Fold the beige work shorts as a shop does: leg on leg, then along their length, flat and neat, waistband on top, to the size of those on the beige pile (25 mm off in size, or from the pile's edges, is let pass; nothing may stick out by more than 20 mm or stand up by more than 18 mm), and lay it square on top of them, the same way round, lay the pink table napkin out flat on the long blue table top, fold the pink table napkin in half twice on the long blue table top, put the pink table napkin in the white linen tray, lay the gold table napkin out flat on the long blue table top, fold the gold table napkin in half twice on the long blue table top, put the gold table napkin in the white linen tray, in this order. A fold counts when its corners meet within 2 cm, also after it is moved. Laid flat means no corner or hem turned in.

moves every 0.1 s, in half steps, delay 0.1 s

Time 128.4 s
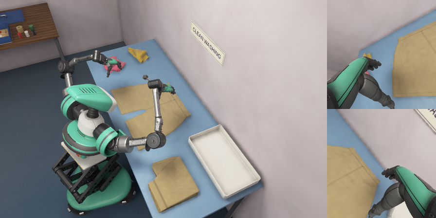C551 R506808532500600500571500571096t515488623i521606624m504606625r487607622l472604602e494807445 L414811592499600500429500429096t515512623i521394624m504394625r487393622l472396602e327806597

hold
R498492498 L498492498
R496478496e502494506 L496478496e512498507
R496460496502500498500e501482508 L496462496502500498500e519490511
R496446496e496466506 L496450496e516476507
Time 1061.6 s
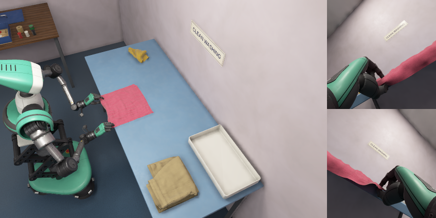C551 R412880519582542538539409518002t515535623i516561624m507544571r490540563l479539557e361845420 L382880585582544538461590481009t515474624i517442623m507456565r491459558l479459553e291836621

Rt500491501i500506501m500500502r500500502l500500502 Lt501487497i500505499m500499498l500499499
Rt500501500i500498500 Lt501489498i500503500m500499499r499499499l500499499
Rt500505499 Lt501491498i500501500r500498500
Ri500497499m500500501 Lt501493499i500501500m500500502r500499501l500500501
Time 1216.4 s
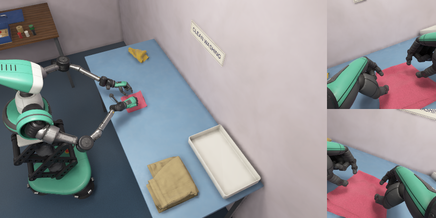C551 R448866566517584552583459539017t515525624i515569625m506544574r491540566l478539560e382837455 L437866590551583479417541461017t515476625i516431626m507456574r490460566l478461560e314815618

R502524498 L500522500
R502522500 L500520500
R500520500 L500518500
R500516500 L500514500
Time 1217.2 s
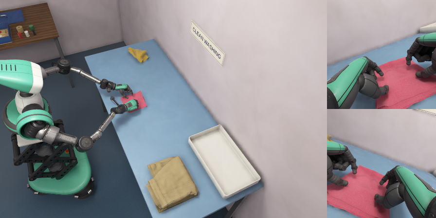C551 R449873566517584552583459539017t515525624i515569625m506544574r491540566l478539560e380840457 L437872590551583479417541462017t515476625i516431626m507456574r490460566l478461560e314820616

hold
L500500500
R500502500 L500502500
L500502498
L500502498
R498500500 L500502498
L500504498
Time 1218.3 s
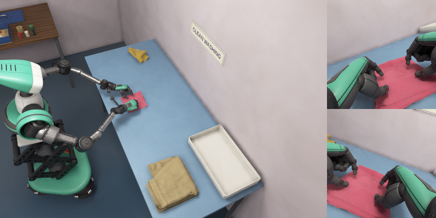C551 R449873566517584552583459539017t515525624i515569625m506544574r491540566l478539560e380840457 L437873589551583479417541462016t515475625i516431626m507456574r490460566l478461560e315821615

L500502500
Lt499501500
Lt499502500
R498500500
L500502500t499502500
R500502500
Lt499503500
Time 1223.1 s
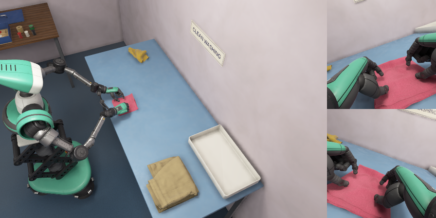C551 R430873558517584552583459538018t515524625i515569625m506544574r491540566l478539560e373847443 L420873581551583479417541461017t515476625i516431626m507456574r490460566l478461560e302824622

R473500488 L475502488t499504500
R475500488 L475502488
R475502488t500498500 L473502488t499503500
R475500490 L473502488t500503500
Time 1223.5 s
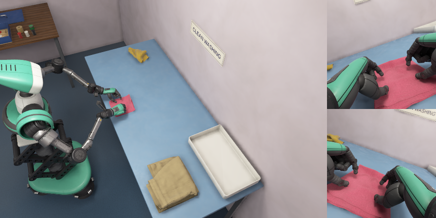C551 R425873556517584552583459538018t515524625i515569625m506544574r491540566l478539560e370848440 L414873579551583479417541462017t515476624i516431626m507456574r490460566l478461560e298825623

R473500490 L475502490
R475500488 L475500490
R475502488 L473500488t499503501
R475500488t499499500 L473502488
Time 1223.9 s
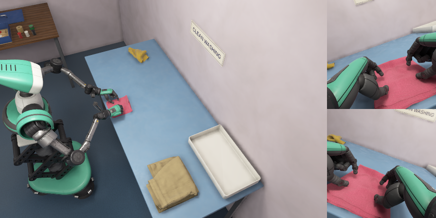C551 R420874553517584552583459538018t515524625i515569625m506544574r491540566l478539560e368849436 L409873576551583479417541461017t515476624i516431626m507456574r490460566l478461560e295826624

R473500490 L475502488
R475500490 L475502488
R477502489 L475502490
R477500489 L477502491t499503500
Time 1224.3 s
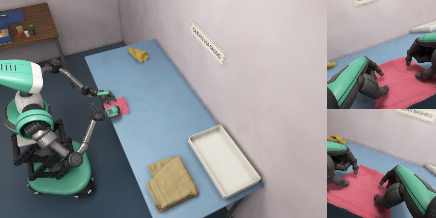C551 R414874551517584552583459538018t515524624i515569625m506544574r491540566l478539560e366850433 L404873574551583479417541462017t515476625i516431626m507456574r490460566l478461560e292827625

R481500491t500499500 L483502491
R488502495 L488502493
R494502496 L492502495
R496500498
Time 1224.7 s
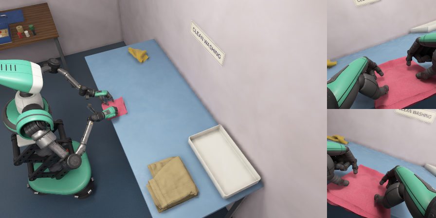C551 R410874549517584552583459538017t515524624i515569625m506544574r491540566l478539560e364850431 L400873572551583479417541462017t515476624i516431626m507456574r490460566l478461560e289827625

R498500500 Lt499503501
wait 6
Lt499504500
R500496500 L500496500
R500486500 L500486500
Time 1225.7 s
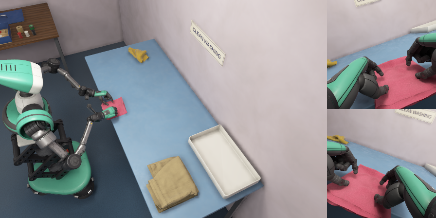C551 R410874549517584552583459538017t515524624i515569625m506544574r491540566l478539560e364850431 L399873572551583479417541461016t515475624i516431626m507456574r490460566l478461560e289827625

R498478498502500498500t500498501i500501500 L498478500502500496500t499505501i499498500
R496474496504500494500t500499500 L496474498503500492500t500501500
R487478489507500488500t500498500i499503500 L486478495507500486500t501501500i500497500
R477484481511500479500 L471484488511500479500t501499500
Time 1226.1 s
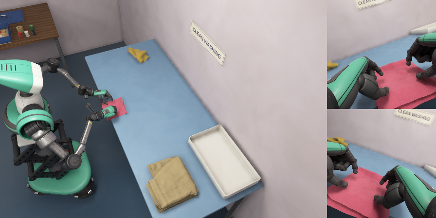C551 R410871549518583553582458538019t515523625i515570625m506544574r491540566l478539560e364850430 L399871572552583479418542462021t514480625i515431626m507456574r490460566l478461560e288826626

R466490474512500475500t500497500i499504500 L459492485513500477500t500502500i500496500
R462494470512500475500i500503500 L455496483512500475500e466516498
R462500470512500475500t500497500i500503500e446512463 L457502483512500473500t500503500i500496500e470516496
R466508476512500475500 L461508484512500473500
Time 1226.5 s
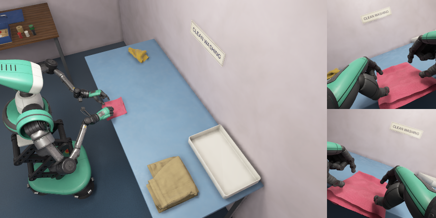C551 R404867544531574560574442534024t515520624i515574625m506544574r491540566l478539560e355852423 L392867569565574486426558466024t515480625i515426626m507456574r490460566l478461560e282830626

R469514478512500475500t500497500i500503500 L463516486510500475500t500503500i500497500
R471518480512502475500 L465520486510502475500
R471524480512502473500t500497500i500503500 L467522488512502475500t500503500i500498500
R473528482512502473500e430520497 L469524488512500475500
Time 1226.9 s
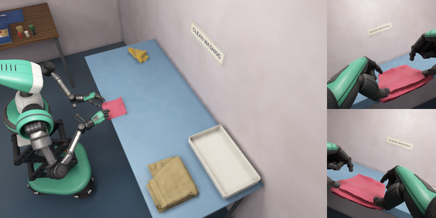C551 R397869539543562565562427528028t514517624i515577625m506544574r491540566l478539560e341856418 L385869567578562492439574472028t515483625i515423626m507456574r490460566l478461560e276834624

R477528485512500475500t500497500e456510499 L475526492512500473500i500498500
R483528491510500475500i500501500 L482530493512500473500
R488530493510500473500 L486530497512500475500
R492530493512500473500 L488532497510500475500
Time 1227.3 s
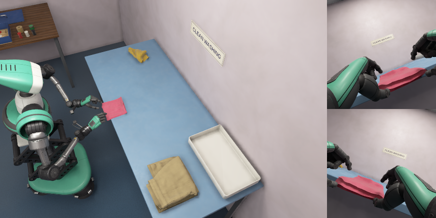C551 R393874536554548570548415522032t514514624i515579625m506544574r491540566l478539560e331859418 L380874565588547497454586479031t515485625i515421626m507456574r490460566l478461560e275840621

R492530495512498475500 L492532499510500475500
R494528496511498479500 L494532498511502479500
R496524498509500483500 L496526498509502483500
R498518500507500488500 L496518500505500488500
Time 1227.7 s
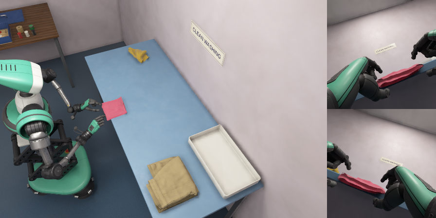C551 R391880535560532573532406514033t514514624i515579625m506544574r491540566l478539560e335859420 L378880565595531499469594486031t515485625i515421626m507456574r490460566l478461560e277845616

R498512500503500492500 L498510500503500492500
L500504500
hold
hold
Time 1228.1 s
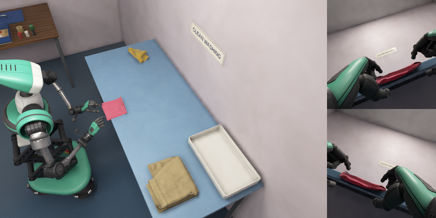C551 R391883535562525574525404511033t514514624i515579625m506544574r491540566l478539560e336860422 L377883565597525500476596489031t515485625i515421626m507456574r490460566l478461560e278848614

R504500502 L504500500
R506500504 L508500501
R510498505 L512498501
R514498507 L516498503498498502500
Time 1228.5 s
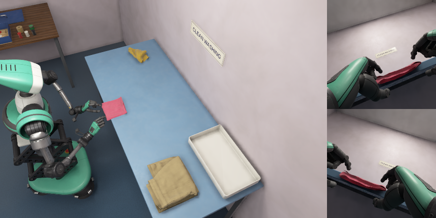C551 R392883535562525574526404511033t514514624i515579625m506544574r491540566l478539560e337861423 L379883565597525500475596489031t515485625i515421626m507456574r490460566l478461560e279848614

R519496509 L520498505
R521496511500500498500 L522496505
R523496511 L524496504
R523496511 L524496506
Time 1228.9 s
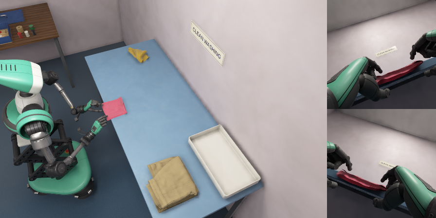C551 R396882537563525574525404511033t514514624i515579625m506544574r491540566l478539560e338861425 L383882566597526500475596488031t515485625i515421626m507456574r490460566l478461560e280848614

R521496509 L522496507
R521496509 L522496507e516496501
R519494509 L520494507
R517490509 L518490507
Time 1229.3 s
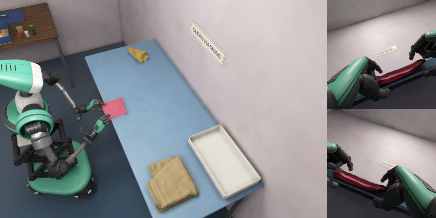C551 R401881539563525574525404511033t514514624i515579625m506544574r491540566l478539560e341862427 L388882567597525500475596488031t515485625i515421626m507456574r490460566l478461560e283848613

R510482505500500498500 L510484503502500498500
R502476500502500496500 L502478500502500496500
R498476498504500494500 L498476500502500494500
R496478498 L496476498504500494500
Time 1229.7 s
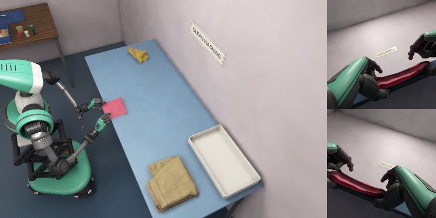C551 R402878540563523574523403511033t514514624i515579625m506544574r491540566l478539560e342861427 L390878568597524500476597489032t515486625i515421626m507456574r490460566l478461560e285847614

R498480498502500496500e494502496 L498478498
R498484498502500496500e494502498 L498478498502500496500t501498499
R496488498502500496500 L498482500502500496500
R496490498 L498490500502500496500
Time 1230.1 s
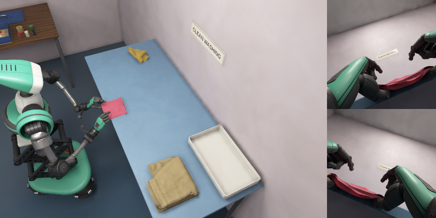C551 R402874540564520574520402509033t514514624i515579625m506544574r491540566l478539560e341862427 L389874567598521501480597491032t515486624i515421626m507456574r490460566l478461560e284846615

hold
R500498500 L500498500
hold
hold
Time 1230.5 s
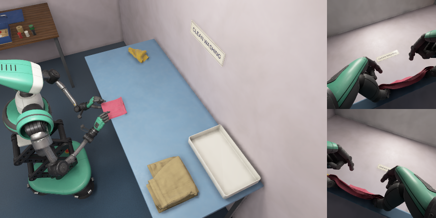C551 R401873540564520574519402509033t514514624i515579625m506544574r491540566l478539560e341861426 L389873567598519501481598491032t516485624i515421626m507456574r490460566l478461560e284846615

L500500500t499500501
hold
L500500502498500502500
R502498500498500502500 L500500504498500504500
R504496502496500506500 L500498506496500506500
R504496502497500508500 L500496506497500508500
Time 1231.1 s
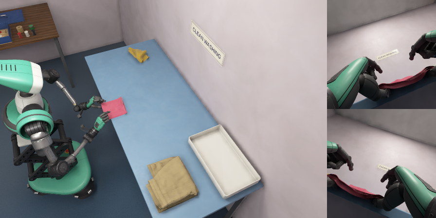C551 R402873540564521574521403510033t514514624i515579625m506544574r491540566l478539560e341861426 L389873568598522501479597490032t515486625i515421626m507456574r490460566l478461560e283846615

R504496502497500508500 L501496508497500508500
R502496500497500508500 L499496508496500506500t499500499
R502496500 L498498506498500506500
R502498500498500504500 L500498502498500504500
